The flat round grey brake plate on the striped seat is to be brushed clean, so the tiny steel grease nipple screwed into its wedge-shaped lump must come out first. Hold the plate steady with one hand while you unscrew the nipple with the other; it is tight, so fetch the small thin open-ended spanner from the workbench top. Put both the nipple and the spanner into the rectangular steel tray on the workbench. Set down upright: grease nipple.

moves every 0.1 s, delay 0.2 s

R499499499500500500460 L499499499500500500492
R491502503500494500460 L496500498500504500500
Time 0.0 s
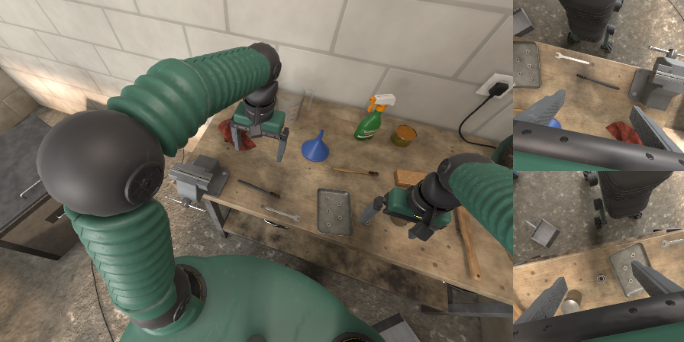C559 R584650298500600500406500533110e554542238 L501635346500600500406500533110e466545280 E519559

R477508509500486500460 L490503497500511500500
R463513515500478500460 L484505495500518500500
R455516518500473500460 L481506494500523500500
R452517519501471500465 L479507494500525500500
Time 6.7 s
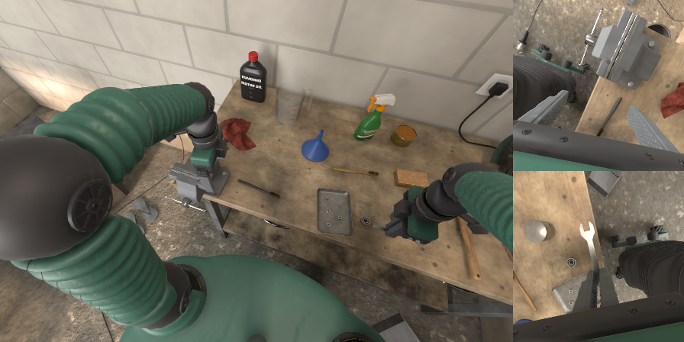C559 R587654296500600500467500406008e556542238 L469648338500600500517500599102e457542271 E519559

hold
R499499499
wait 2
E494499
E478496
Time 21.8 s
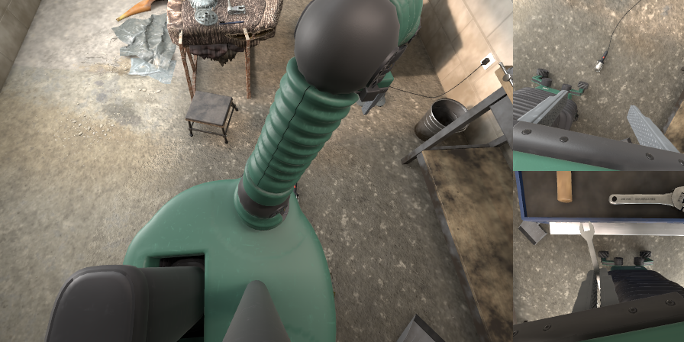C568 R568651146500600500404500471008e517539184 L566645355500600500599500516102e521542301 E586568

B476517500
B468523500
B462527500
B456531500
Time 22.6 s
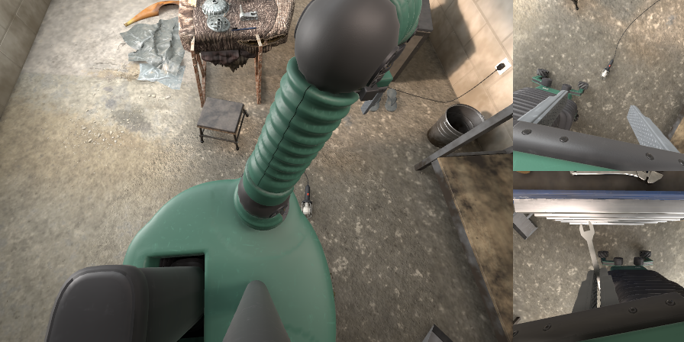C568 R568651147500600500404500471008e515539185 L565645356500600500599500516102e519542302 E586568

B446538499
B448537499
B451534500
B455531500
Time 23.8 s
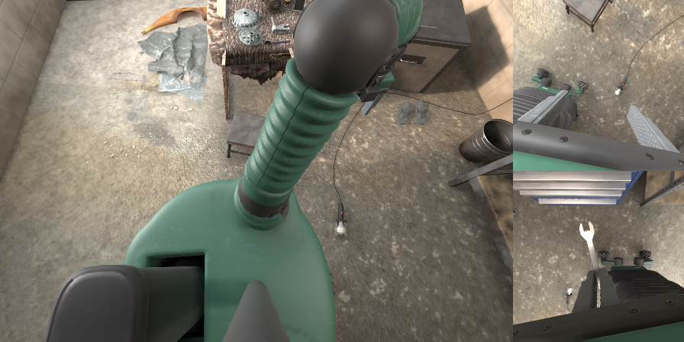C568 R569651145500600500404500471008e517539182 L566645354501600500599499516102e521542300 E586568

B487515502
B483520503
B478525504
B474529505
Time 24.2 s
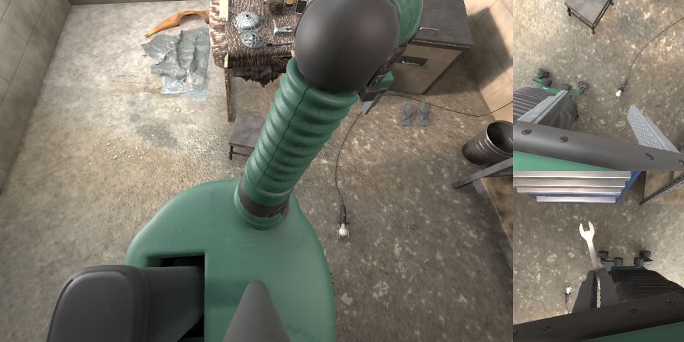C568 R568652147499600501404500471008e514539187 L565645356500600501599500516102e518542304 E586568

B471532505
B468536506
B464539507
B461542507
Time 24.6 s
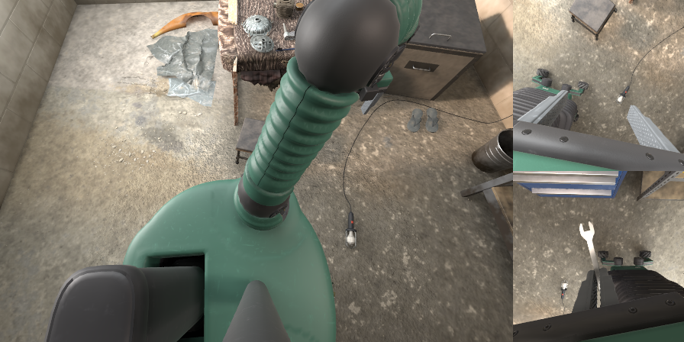C568 R568651147500600500404500471008e513539187 L565645356500600500599500516102e517542304 E586568

B459545507
B457548508
B455550509
B453552509
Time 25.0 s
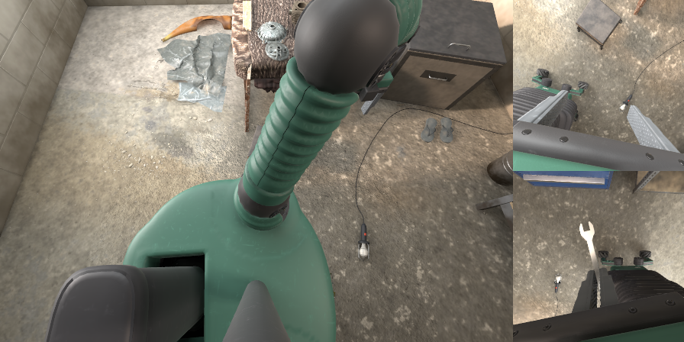C568 R568652147500600501404500471008e515539185 L565645356500600500599500516102e519542303 E586568

B452553509
B452553509
B452553509
B452553509
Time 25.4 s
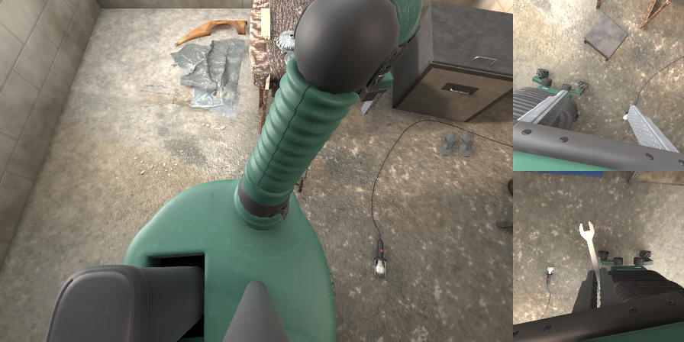C568 R568651147500600500404500471008e515539185 L565645355500600500599500516102e519542302 E586568

B452553509
B453551508
B455550508
B457548508
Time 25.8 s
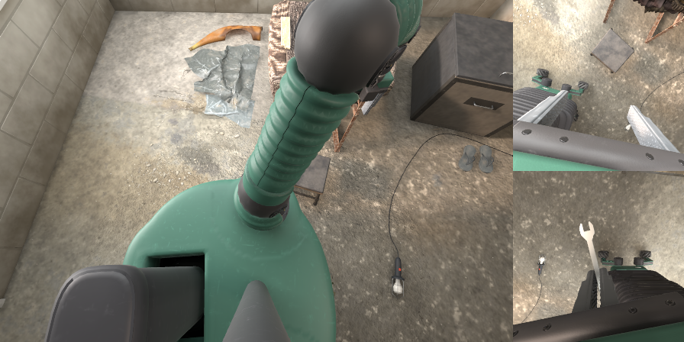C568 R568651146500600500404500471008e516539184 L565645355500600500599500516102e520542302 E586568

B459545508
B462542507
B465540506
B468536506
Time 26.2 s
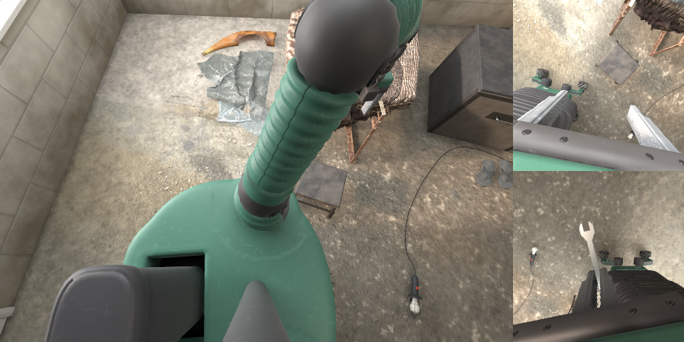C568 R568651146500600500404500471008e514539185 L565645355500600500599500516102e518542303 E586568

B471532506
B474528505
B478524504
B483519503
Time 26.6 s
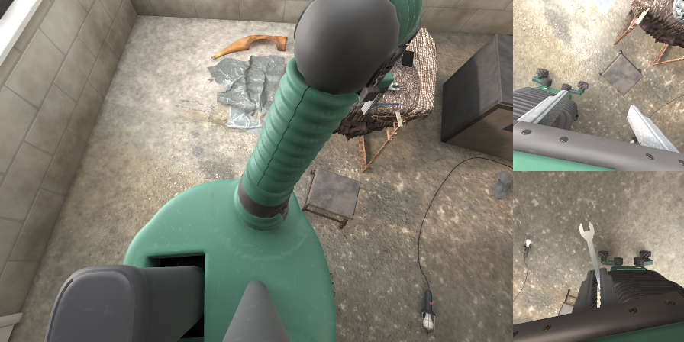C568 R568651146500600500404500471008e515539184 L565645355500600500599500516102e519542302 E586568

B487515502
B491510502
B496505501
hold
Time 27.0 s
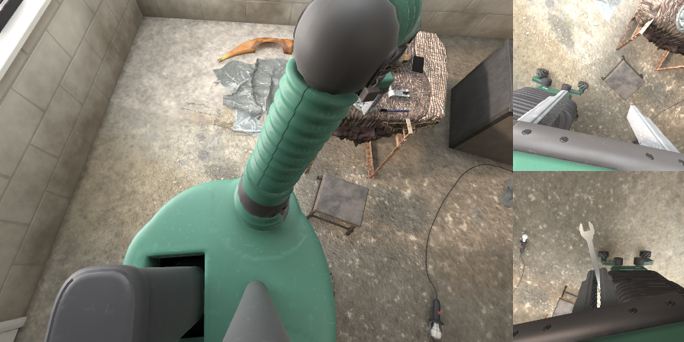C568 R568651145500600500404500471008e517539183 L566645354500600500599500516102e520542300 E586568

hold
hold
hold
hold
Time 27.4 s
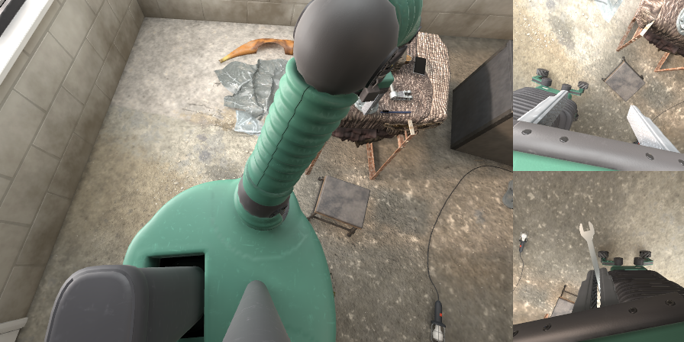C568 R568651146500600500404500471008e516539183 L565645354500600500599500516102e520542301 E586568

hold
hold
hold
hold
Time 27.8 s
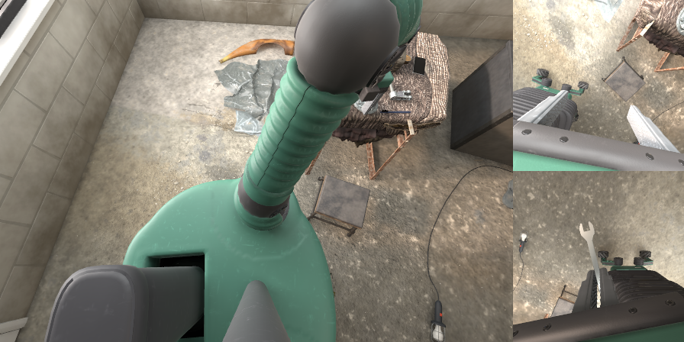C568 R568651146500600500404500471008e516539184 L565645355500600500599500516102e520542301 E586568

B500501500
B503508499
B507521498
B512535497
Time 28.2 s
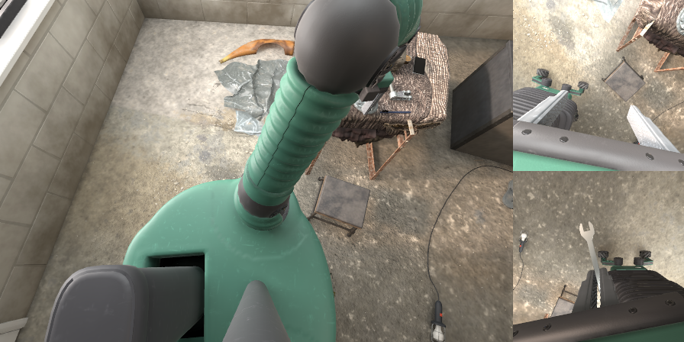C568 R568651147500600500404500471008e516539185 L565645355500600500599500516102e520542302 E586568

B515546496
B517553495
B518556495
B518555495
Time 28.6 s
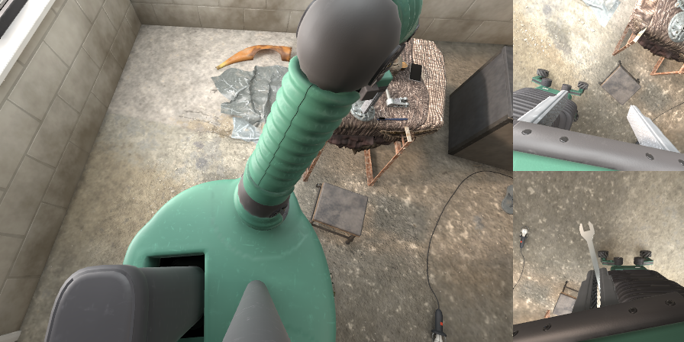C568 R568652149500600501404500471008e514539186 L565645358500600501599500516102e520542303 E586568

B517549496
B514540497
B510528497
B505515498
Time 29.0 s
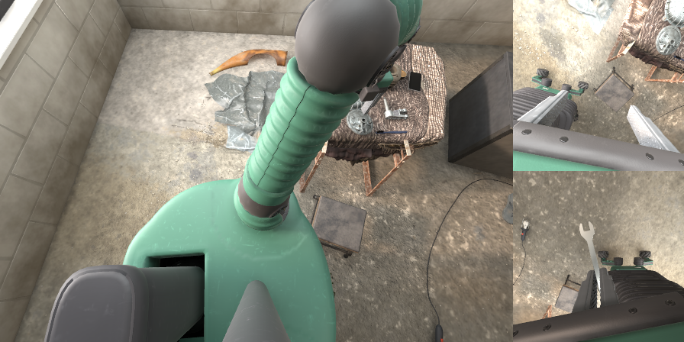C568 R568651145500600500404500471008e515539179 L565646354500600499599500516102e519542297 E586568

B501508497
B499514490
B498527478
B497542467
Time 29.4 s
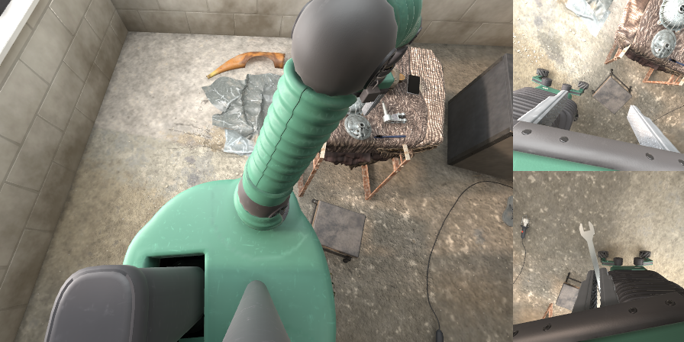C568 R568651145500600500404500471008e516539182 L565645353500600500599500516102e519542299 E586568

B497553460
B498559455
B498559454
B497555456
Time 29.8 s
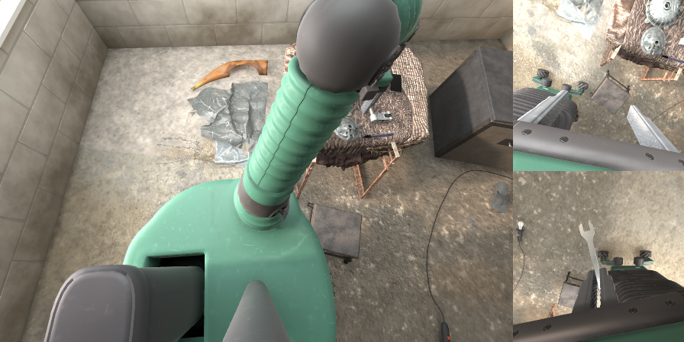C567 R568652149500600501404500471008e516539186 L565644358500600501599500516102e520542304 E586568

B497547461
B498536470
B499523480
B500510492
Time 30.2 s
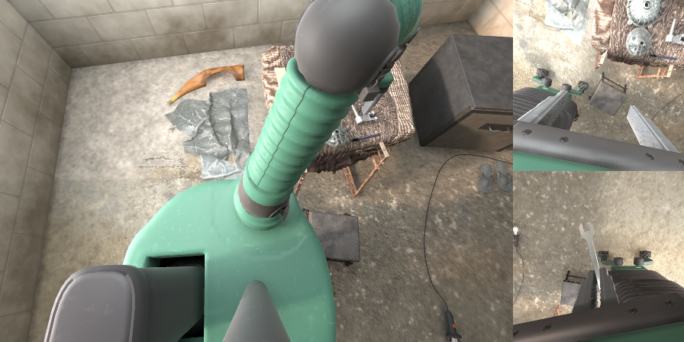C569 R568650145500600499404500471008e517539179 L565646354500600499599500516102e520542297 E586568

B499509504
B497519515
B495534525
B493547533
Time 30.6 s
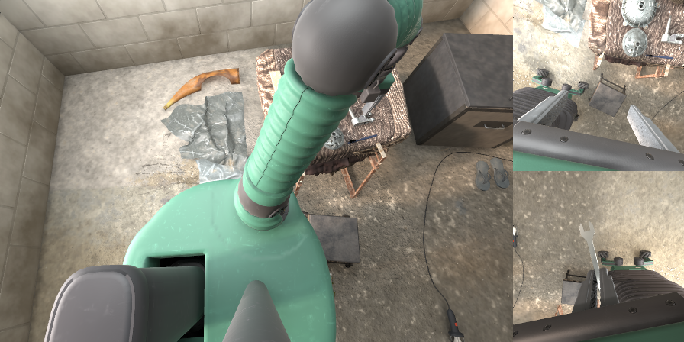C568 R568653147500600501404500471008e516539187 L565644355500600501599500516102e519542304 E586568

B491555538
B489559540
B489558540
B491552538
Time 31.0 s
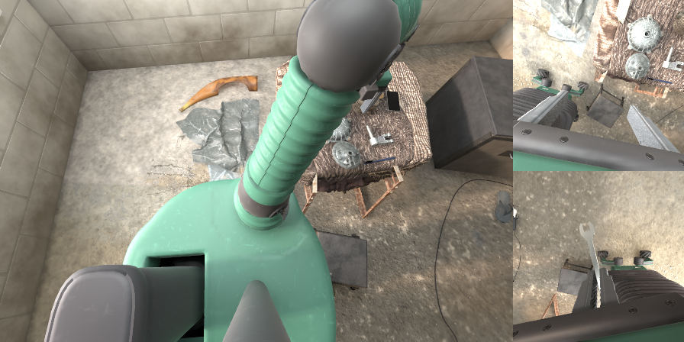C568 R568652149500600500404500471008e514539184 L565645358500600500599500516102e522542301 E586568

B493543533
B494532525
B496520515
hold
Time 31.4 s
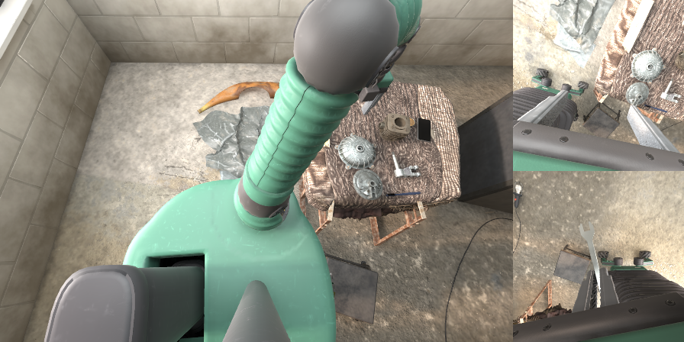C569 R568650145500600499404500471008e516539179 L565646354501600499599500516102e521542296 E586568

hold
hold
hold
hold
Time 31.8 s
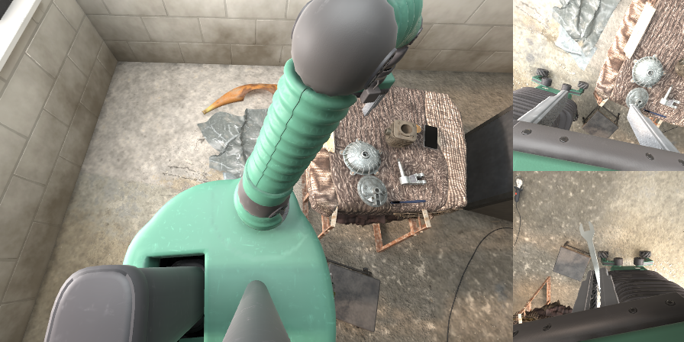C568 R568651144500600500404500471008e517539182 L565645353500600500599500516102e519542299 E586568

hold
L498500503 B500502502
R499499500 B503509513
B506522530
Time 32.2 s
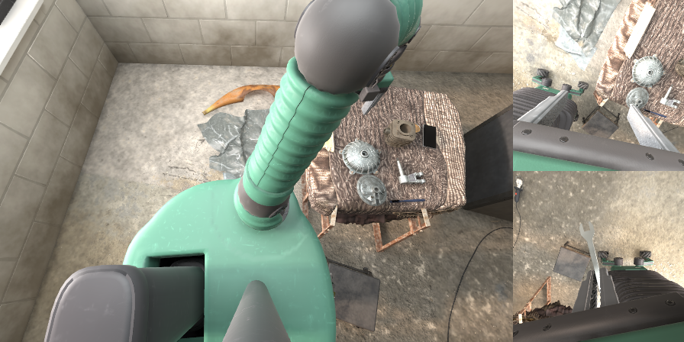C568 R568651146500600500404500471008e516539184 L565645355500600500599500516102e520542302 E586568

B508535546
B510544557
B511548561
B510546558
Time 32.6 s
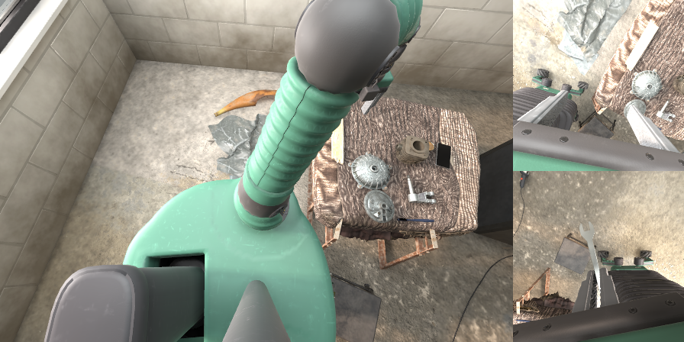C567 R568652149500600501404500471008e515539190 L565644358500600501599500516102e520542307 E586568

B508537549
B506524534
B502511516
B499509502
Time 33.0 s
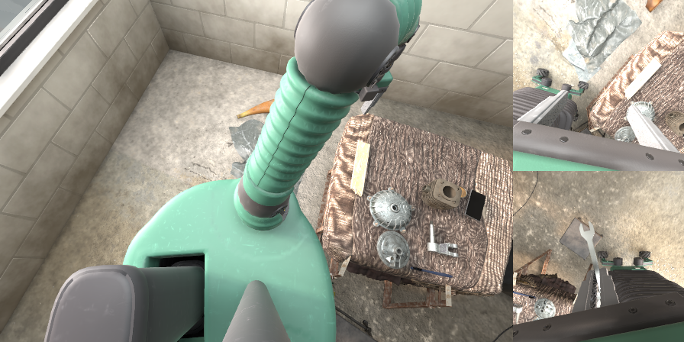C569 R568650145500600499404499471008e514539178 L565646353500600499599500516102e520542295 E586568

B497521497
B496537496
B495546495
B496545495
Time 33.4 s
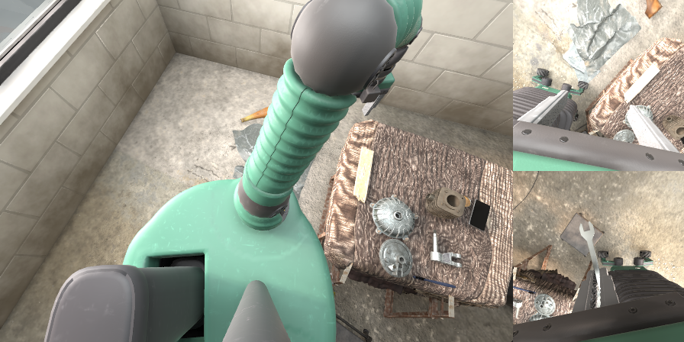C567 R568653148500600502404500471008e517539187 L565643356500600502599499516102e519542304 E586568

B497535497
B498517498
B504505492
B514505478
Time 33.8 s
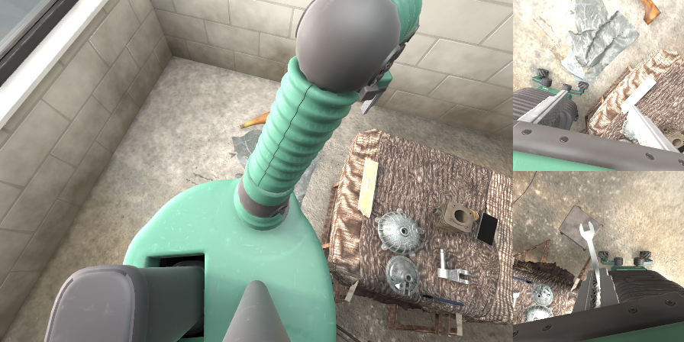C569 R568650145500600498404500471008e516539178 L565647354500600499599500516102e521542296 E586568

B525512461
B534520447
B539526439
B540528438
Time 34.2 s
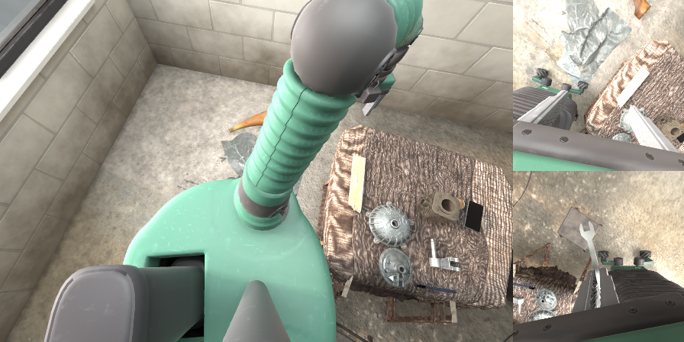C567 R568653147500600502404501471008e517539188 L566643356501600501599499516102e520542306 E586568

B537525442
B530519452
B520511467
B509504485
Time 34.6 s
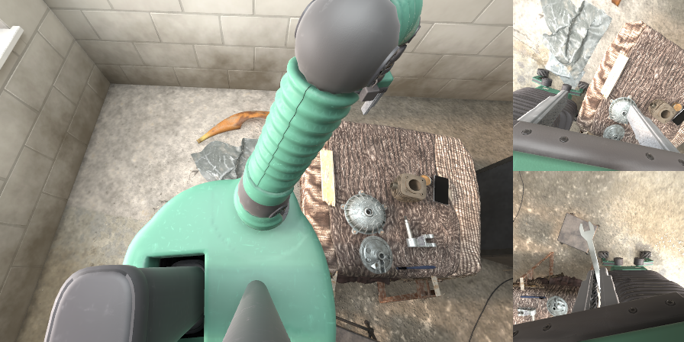C568 R568651145500600499404500471008e515539181 L565646354500600499599500516102e517542298 E586568

hold
hold
L497498500
hold
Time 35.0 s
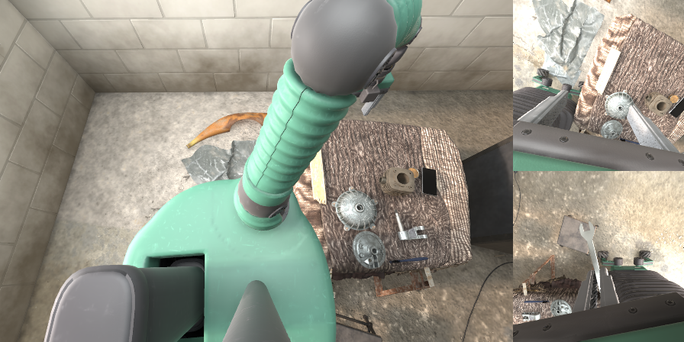C568 R568652145500600501404500471008e516539183 L565645354500600500599500516102e518542300 E586568

hold
hold
hold
hold
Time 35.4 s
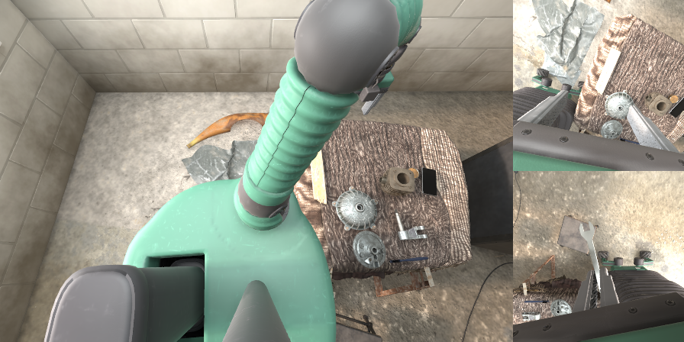C568 R568651146500600500404500471008e515539184 L565645355500600500599500516102e519542301 E586568

R498499499
hold
E495499
E478497
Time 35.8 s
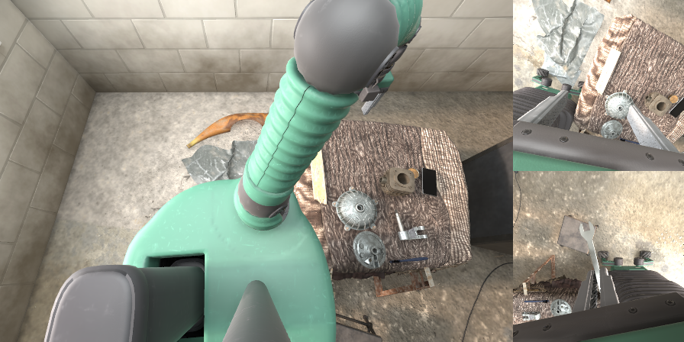C568 R568651146500600500404500471008e516539184 L565645355500600500599500516102e520542301 E586568

E450494
E419490
E389487
E366484
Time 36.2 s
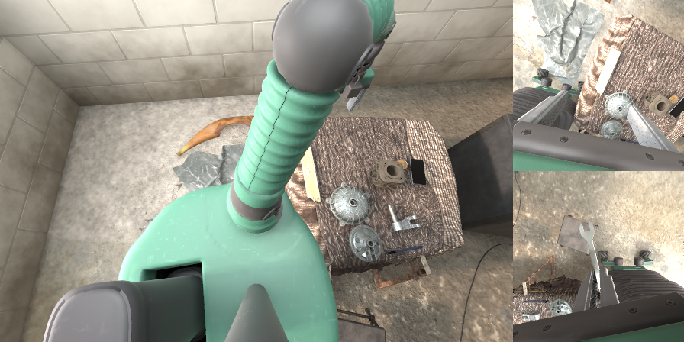C567 R579652155500600500409500459008e522539186 L550645362500600500596500528102e512542303 E579567

E351482
E344481
E347482
E360483
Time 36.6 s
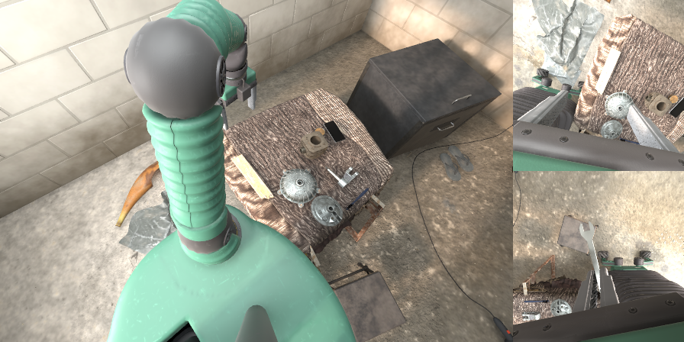C563 R611653211500600500446500416008e546540206 L474646368500600500565500576102e474543298 E546563

E381486
E409489
E443493
hold
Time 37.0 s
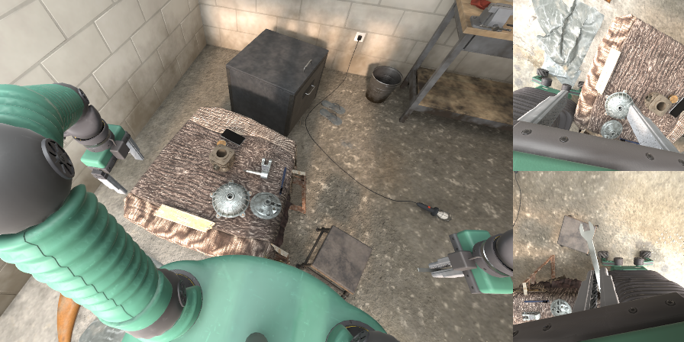C559 R604654282500600500507500400008e555541239 L400647326500600500507500600102e441544269 E509559

hold
hold
hold
hold
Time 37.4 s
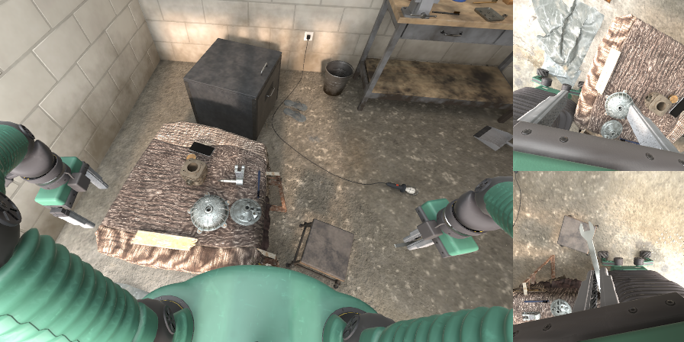C558 R599654292500600500517500401008e554542245 L391647315500600500497500600102e438544263 E503558

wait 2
R501500499 L500500499
R501503499e500505500 L500503499e500505500
R500508499e500510499 L500508499e500510500
R500512499e499514499 L500512498e500514499
R500516499e499518500 L500516498e500518499
R500520498e500521500 L500520499e500521500
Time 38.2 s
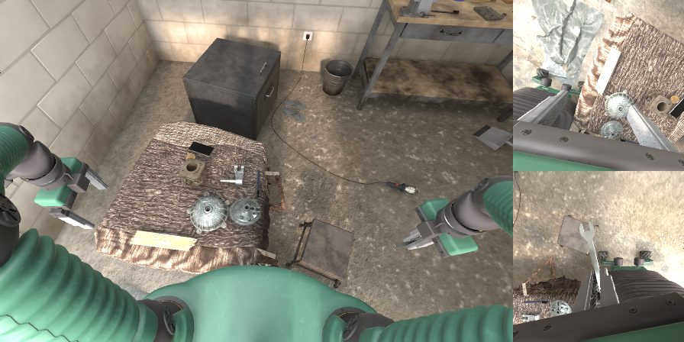C558 R599654292500600500517500401008e554542245 L391648315500600500497500600102e438545263 E503558

R500524499e501522501 L500523499e500522501
R500525499e502522502 L500525499e499522502
R500524499e501522502 L501524499e499522502
R500521499e500521500 L501521499e500521500
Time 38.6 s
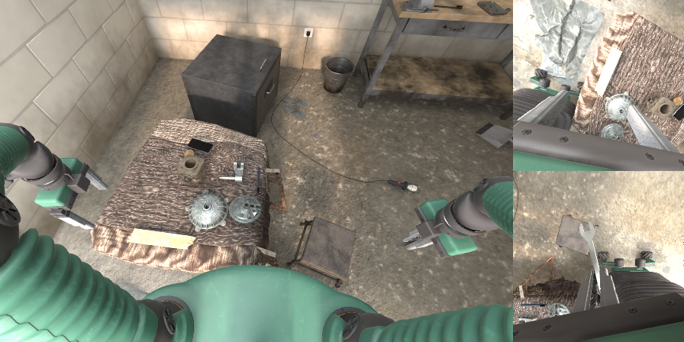C558 R598655292500600500517500401008e555542245 L391648315500600500497500600102e438545264 E503558

R500520498e500521500 L500519498e500521500
R500518498e499521499 L500518498e500521499
R500519499e500521500 L500519499e500521500
R501519500e500521500 L500519499e500521500
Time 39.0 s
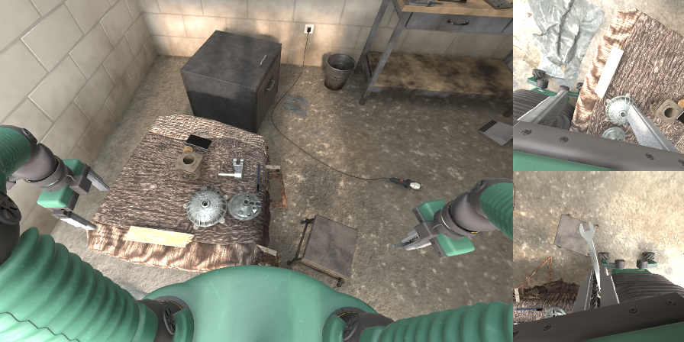C558 R598656292500600500517500401008e555542246 L391649315500600500497500600102e438545264 E503558

R501520499e500521500 L500520499e500521500
R500519499e499521499 L500519499e500521500
R500519499e499521499 L500519499e501521500
R500520499e500521500 L500520499e500521500
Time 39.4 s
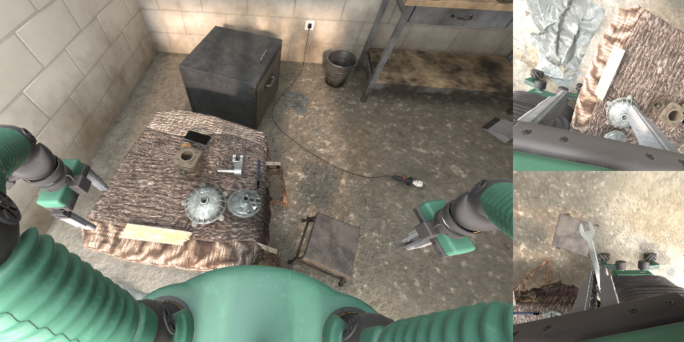C558 R599656292500600500517500401008e555542246 L391649315500600500497500600102e438545264 E503558

R500520499e500521500 L501520499e500521500
R500519499e500521499 L501519499e500521500
R500520499e500521500 L500519499e500521500
R500519499e500521500 L500519499e500521500
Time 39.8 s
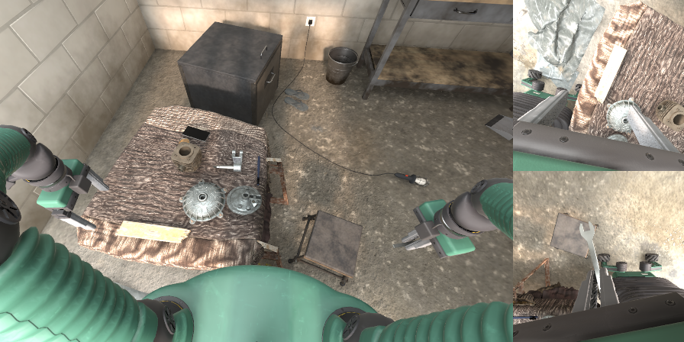C558 R599656292500600500517500401008e555542246 L391649315500600500497500600102e438545264 E503558

R500520499e500521500 L500520499e500521500
R500520499e500521500 L500520499e500521500
R500519499e500521500 L500519499e500521500
R500519499e500521499 L500518499e500521500
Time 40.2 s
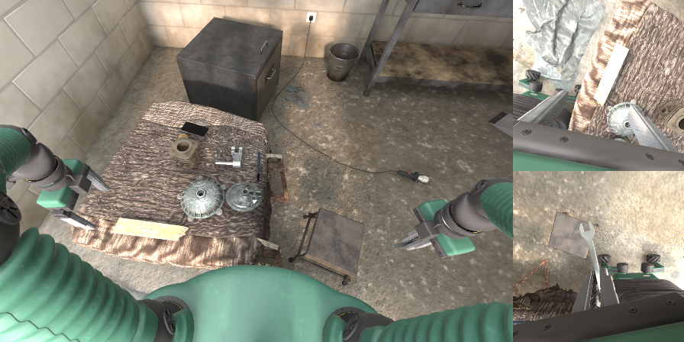C558 R598656292500600500517500401008e555542246 L391649315500600500497500600102e438545264 E503558

R501520499e500521500 L500520499e500521500
R500519499e500521500 L500520499e500521500
R500519499e500521500 L500519499e500521500
R500519499e500521500 L500519499e500521500
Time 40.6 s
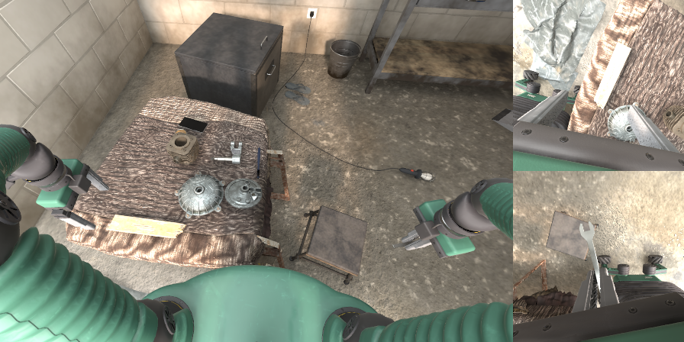C558 R598656292500600500517500401008e555542246 L391649315500600500497500600102e438545264 E503558

R500520499e500521500 L500519499e500521500
R500520499e500521500 L501519499e500521500
R500518499e499521499 L500517499e501521499
R501513499e497521497 L500514499e501521498
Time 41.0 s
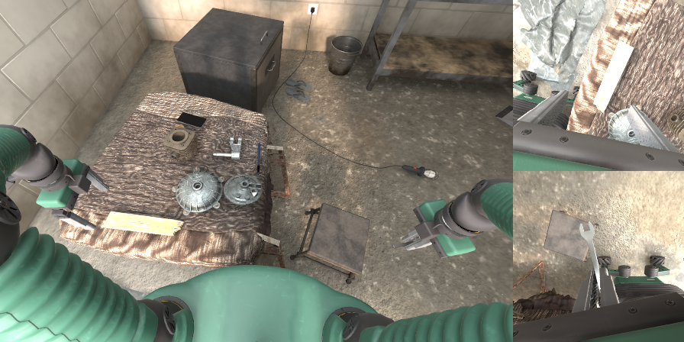C558 R598655292500600500517500401008e555542246 L391649315500600500497500600102e438545264 E503558

R501509499e498515497 L500509499e501515498
R500505499e500508499 L500505499e500507500
L500501499
hold
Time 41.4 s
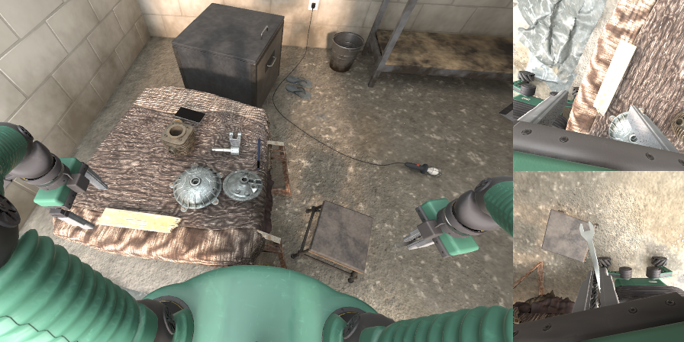C558 R599653292500600500517500401008e554542245 L391647315500600500497500600102e438544263 E503558

hold
hold
R485502506500496501500 L513503508499500497500
R468506513500491501500 L527508518498500494500
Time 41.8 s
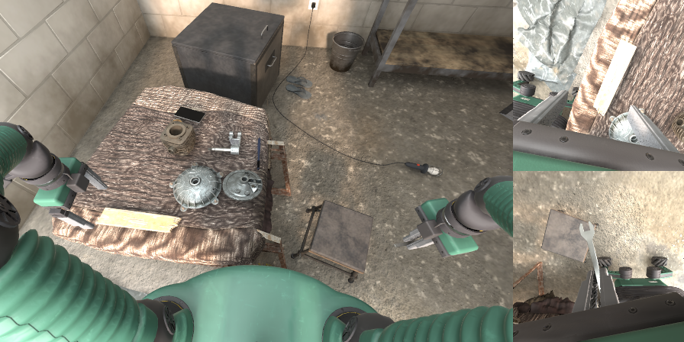C558 R599654292500600500517500401008e554542245 L391647315500600500497500600102e438544263 E503558

R456508519499488502500 L537512526498500492500
R451509521499486503500 L542513529498501491500
R449510521500486503500 L544513529497501490500
R449510521500486503500 L544513529497500490500
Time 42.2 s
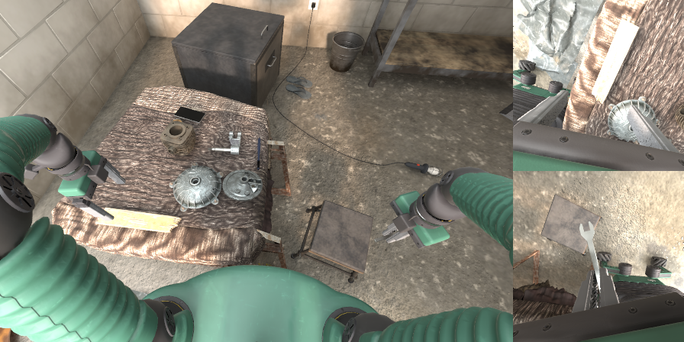C558 R582657299498600498532499405008e553542246 L405652325510599497497503600102e438547271 E503558

R449509521500486503500 L544513530498500490500
R449509521499486503500 L544513530498500490500
R449509521499486503500 L544512529497500490500
R449509522499486504500 L544512530497501490500
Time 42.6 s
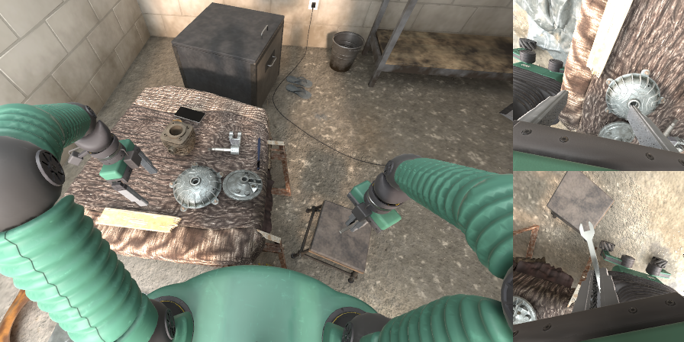C558 R564661307496600497548499413008e552542250 L421657336522597493498508600102e437551279 E503558

R449509522499486504500e503508530 L544512529498501490500
R449510521499486503500e502510532 L543512529498500490500
R449510521499486503500 L543512529497500490500
R449509522499486503500 L543512530497500490500
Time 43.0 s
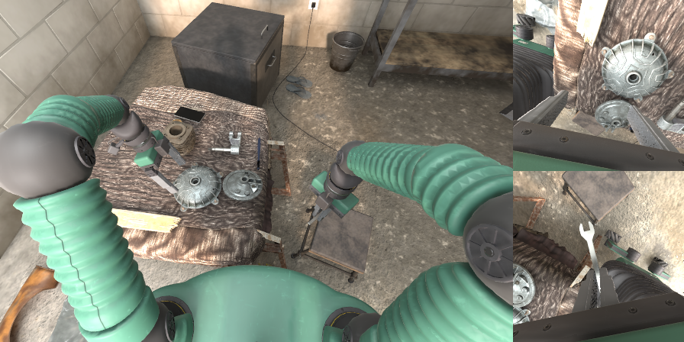C558 R542666316493599493565499424008e553544261 L440663348535593488501513599102e436558291 E503558

R449509522499486502500 L544512530497500490500
R450509522499486502500 L543512530498500490500
R450509521499486502500 L543512530498500490500
R450510521499486502500 L543513529497500490500
